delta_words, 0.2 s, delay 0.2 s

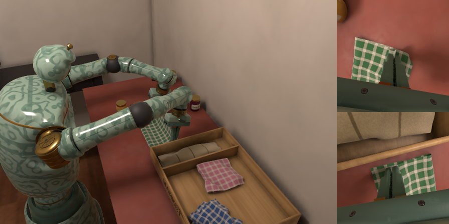R 19 861 943, -17 94 -30, -90 -27 -34, 2. L -77 859 1185, -32 94 10, 90 27 34, 2. Base. Camera 906, 0 60 80, 100 1 0

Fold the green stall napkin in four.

R right 11 down 17 away 4 tipnear 2 tipleft 4 close 1 L right 12 down 17 away 4 tipnear 1 tipleft 4 close 2 B500500500
